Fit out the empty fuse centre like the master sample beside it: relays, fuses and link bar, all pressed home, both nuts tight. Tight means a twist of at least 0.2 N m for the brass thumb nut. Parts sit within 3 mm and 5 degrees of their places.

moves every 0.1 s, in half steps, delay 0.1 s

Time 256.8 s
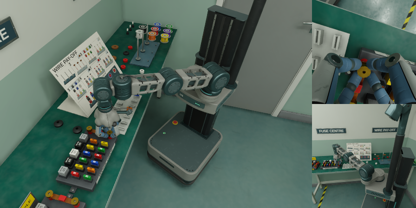C544 R456701407500600500426500433020t500480656i520500656m500519656r481500657e521646435

R500498497500618500500
R500498497502620499500e500494503
R499498498502620499500e504494527
R500498500500620500500
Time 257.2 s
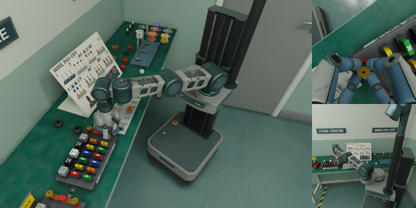C544 R456701407500600500401500513020t500480656i519500656m500519656r481500657e521645433

R500498500498624501500
R499500498500624500500e500506510
R499498498500616500500t500510495i483500491m500482490r519500490
R500496500498582501500t500504499i493500497m500493497r508500497
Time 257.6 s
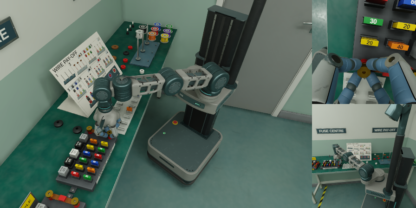C544 R456702407500600500444500583020t500481656i519500656m500519656r481500657e521645435

R499494498498530501500t500499500i501500500m500501500r499500500
R499488498500464500500t500497500i503500500m500503500r497500500
R499484498500416500500
R500486500500392500500t500498500r499500499e501436520
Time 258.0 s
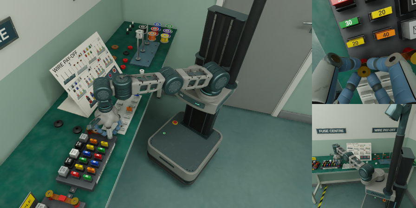C544 R456701407500600500467500594024t500479656i521500656m500522657r478500658e521644436

R501494502500386500500t500499500i501500500e502444512
R501498502500386500500i501500500m500501500r499500500
R500500500500388500500t500499500i502500500m500503500r497500500
R500500500500388500500t500498501i503500501m500503501
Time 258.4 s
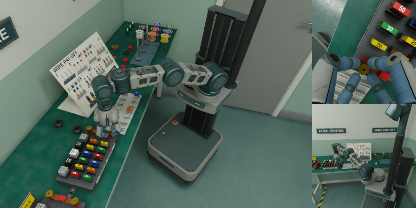C544 R456699407500600500409500542027t500477656i523500656m500523656r477500657e521636438

R498500501500386500500t500497501
R500500500500386500500t500498501i502500501
R500500500500388500500
R500500500500388500500m500501500e498500501
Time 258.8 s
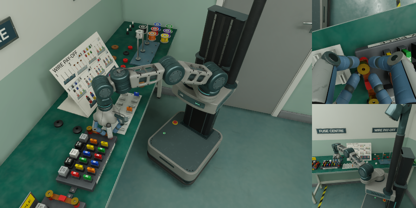C544 R456699407500600500407500462032t500475657i525500657m500525657r474500657e521633438

R500500500500388500500
R500500500502386499500
R500498500500386500500e500502500
R500500500500388500500
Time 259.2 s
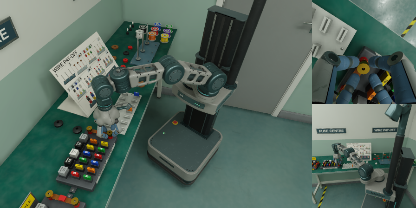C544 R456699407500600500464500407033t500474657i526500657m500526657r474500657e521633438

R501500502500388500500
R500502500500386500500i501500500
R500500500500386500500
R500500500501386502500
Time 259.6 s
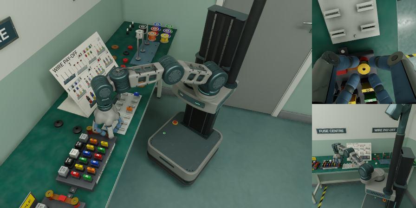C544 R456699407501600500544499410033t500474657i526500657m500526657r474500657e521633439

R500500500501388502500
R502500499500388500500e502504499
R500498500500390500500
R500498500500414500500
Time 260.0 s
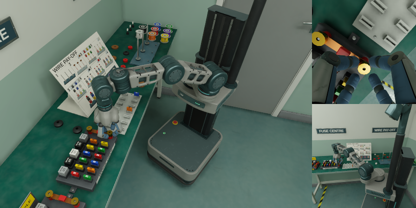C544 R456699407500600500596500471033t500474657i526500657m500526657r474500657e521633438

R500498500500442500500
R498500501500458500500e500504500
R500500500500462500500e502522499
R500500500500462500500
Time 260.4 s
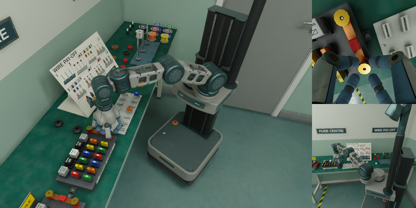C544 R456699407500600500598500520033t500474657i526500657m500526657r474500657e521633438

R500500500500458500500
R498500501500432500500
R501504502500404500500
R498500501500390500500
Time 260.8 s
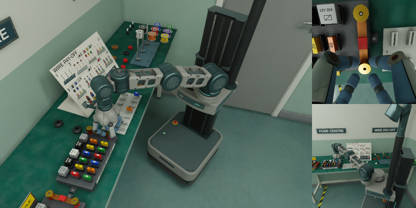C544 R456699407500600500584500554033t500474657i526500657m500526657r474500657e519643439

R501504502499396498500
R501510502497434497500
R501514502497474497500t500504500i496500500m500495500r504500500
R500510500e484506503
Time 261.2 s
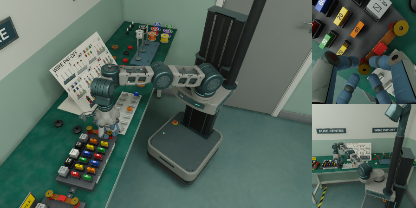C544 R456699407499600501533500595033t500474657i526500657m500526657r474500657e510644443

Rt500504500i496500500m500495500e486502501
R498502501t500504500i496500500m500496500r504500500
Rt500501500i498500499m500497499r501500500
Rt500505497i491500496m500490495r509500496
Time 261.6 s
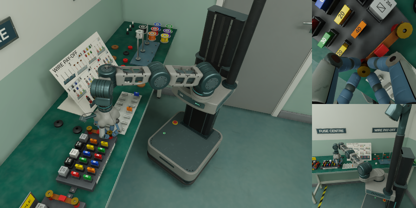C544 R456701407500600500531500595024t500479657i522500657m500522658r478500657e508645443

Rt500509495i485500492m500484491r515500492
Rt500509495i485500492m500483491r515500492
hold
hold
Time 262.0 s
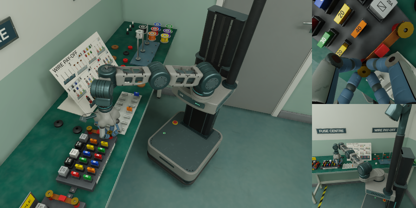C544 R456701407500600500531500595020t500481656i520500656m500520656r480500656e508645443

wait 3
R500498497
hold
Rt500509496i485500493m500483491r515500492
Rt500510495i483500491m500481490r518500491
Rt500512494i481500489m500478488r520500489
R499498498500524500500i479500488m500477487r521500488e497498500
R499498498500570500500e497498500
R499498498500604500500t500512494i480500489
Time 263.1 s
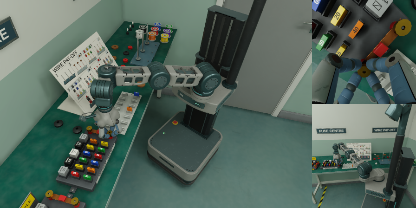C544 R456701407500600500542500591020t500481655i519500656m500520656r481500656e508645443

R500498497500616500500
R500498497500618500500
R500498497500618503500
R500498497500618503500
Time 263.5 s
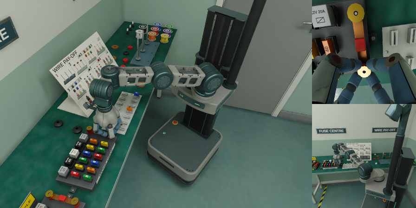C544 R456701407501600500595499531020t500481655i519500656m500520656r481500656e511644442

R500498497500618500500
R500498497500618500500
R500498497501616502500
R500496497501616502500
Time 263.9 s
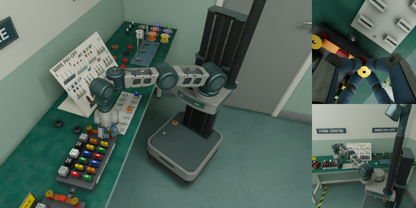C544 R456701407501600500586499449019t500481656i519500656m500519656r481500656e516644441

R500498497500618500500
R500498497500618500500
R500498497501618502500e516456485
R500498497501618502500
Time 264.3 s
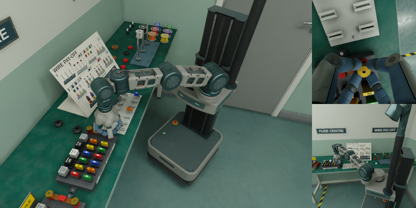C544 R456701407501600500520499402019t500481656i519500656m500519656r481500656e520642439

R499498498501618502500
R500496497500618500500
R500498497500618500500
R499498498500618500500
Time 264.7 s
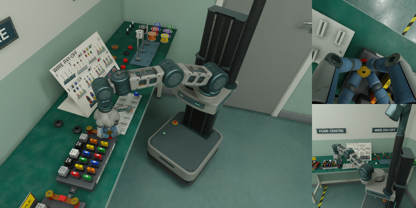C544 R456701407500600500440500420019t500481656i519500656m500519656r481500656e521637438

R499498498500618500500
R499498498500618500500
R499498498500618500500e501502502
R500498497500618500500
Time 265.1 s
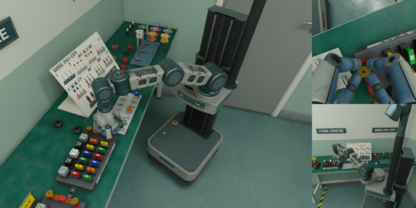C544 R456701407500600500400501492019t500481656i519500656m500519656r481500656e521636438

R500498497498616501500
R499498498498616501500e501498504
R499498498500618500500
R499498498500618500500e499504498
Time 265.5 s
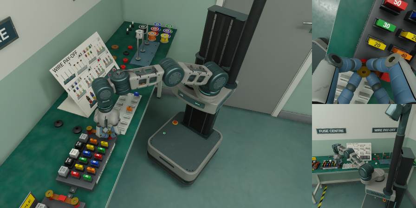C544 R456701407500600500427500568019t500481656i519500656m500519656r481500656e521636438

R499498498500618500500
R500496497500592500500t500506497i490500495m500488494r511500495
R500494497500548500500t500499500i499500500m500499500r499500500
R500490497498490501500t500498500i502500500m500502500r498500500
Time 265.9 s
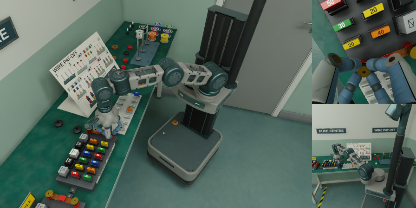C544 R456701407501600500490500599020t500481656i519500656m500520657r480500656e521636438

R499484498498434501500t500497500i503500500m500502500r497500500
R500486500500400500500
R500494500500390500500t500499500e500506500
R500500500500388500500t500498501i502500501m500502500r499500501
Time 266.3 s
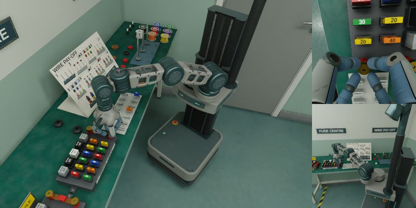C544 R456699407500600500444500583026t500478656i522500656m500522657r477500656e521635438

R500500503500386500500t500497501i503500501m500503500r498500501
R500500503500386500500i503500501m500503500r497500501
R500500500500388500500t500498501e501486502
R502500499500388500500i502500501m500502501
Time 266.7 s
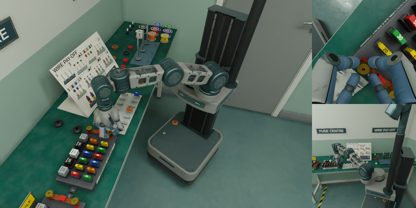C544 R456699407500600500401500516031t500475657i525500657m500525657r475500657e521636438

R500500500500386500500
R500498500500386500500t500499500
R500500500500388500500
R500500500500388500500
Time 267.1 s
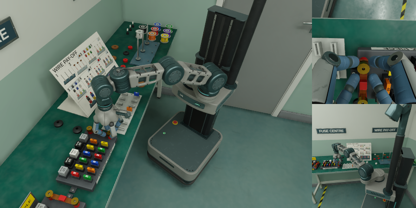C544 R456699407500600500421500439034t500474657i526500658m500527658r474500657e521634439

R498500501500388500500
R500500500501386502500
R500500500501386502500
R502498499500388500500
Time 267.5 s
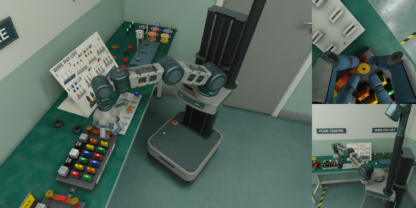C544 R456699407500600500491500400034t500473657i526500658m500527658r474500657e521634438

R500498500500388500500e500494500
R500500500500386500500
R502502499500386500500e503502500
R500500500500388500500
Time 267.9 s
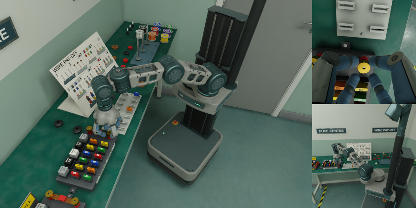C544 R456699407500600500567500426034t500473657i526500658m500527658r474500657e521633438

R498500501500388500500
R500500500500386500500e503502500
R500500500500386500500
R500500500500404500500e502512499
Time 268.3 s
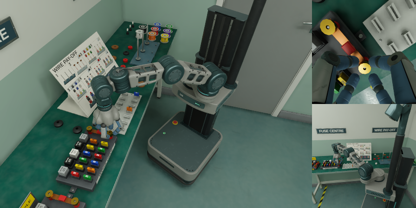C544 R456699407500600500600500498034t500473657i526500658m500527658r474500657e521633438

R499500498498434501500e497540500
R500500500498456501500e494564505
R501500502500464500500
R500500503500466500500
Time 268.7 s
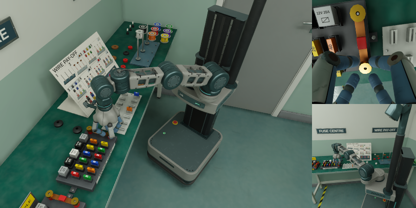C544 R456699406500600500590500543034t500473657i526500658m500527658r474500657e520640439

R498502501500466500500
R500500500500456500500
R500500500500428500500
R498502501499416498500
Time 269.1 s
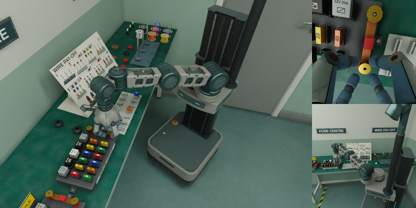C544 R456699407500600500572500569034t500473657i526500658m500527658r474500657e518643440

R498510501499444498500
R500514500t500504500i495500500m500494500r505500500
R503510497499496498500e491504502
Rt500504500i494500499m500494499e487498503
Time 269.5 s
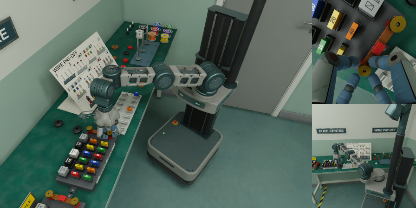C544 R456701407500600500546500589030t500475657i524500658m500524658r476500657e512644442

Rt500504500m500498499r504500500
Rt500502499i496500498m500495497r503500498
Rt500506497i488500495m500486494r511500495
Rt500511494i479500489m500478489r519500489
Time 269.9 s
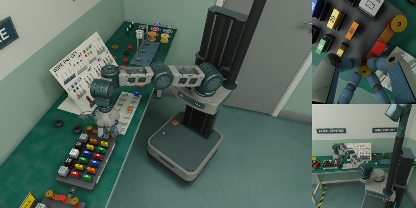C544 R456701407500600500545500589023t500479657i521500657m500522657r480500657e511644443

Rt500513493i475500486m500474486r523500487
hold
hold
R500498500500548500500e500500500
R500498500500594500500
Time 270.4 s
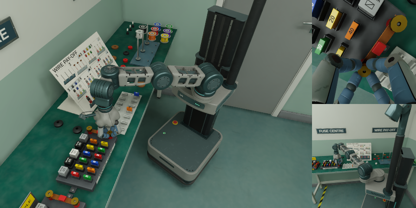C544 R456701407500600500548500588019t500482655i519500657m500520657r481500656e511645443

R500498500500614500500
R502498499500616500500
R502498499501616502500
R502498499501616502500
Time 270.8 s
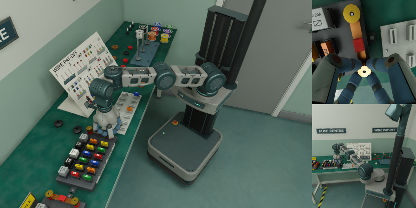C544 R456701407501600500597499525019t500481655i519500657m500520657r481500656e514644442

R502498499501616502500
R502498499500616500500
R502498499500616500500
R500498497500616500500
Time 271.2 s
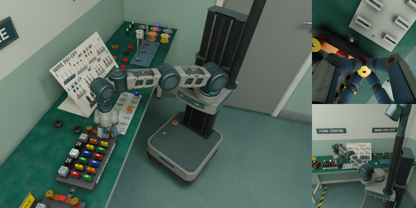C544 R456701407501600500583499444019t500481655i519500657m500520657r481500656e518644440

R500498497501616502500e517460483
R502498499501616502500e510462487
R502498499501616502500
R500498497500616500500
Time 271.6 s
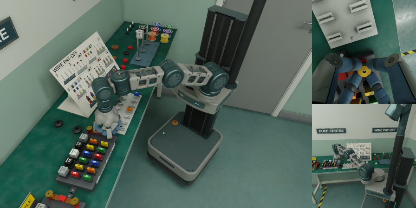C544 R456701407500600500513500401019t500481655i519500657m500519657r481500656e521638438

R500498497500616500500
R500498497500614500500
R500498497500614500500
R500498497500616500500e499502498
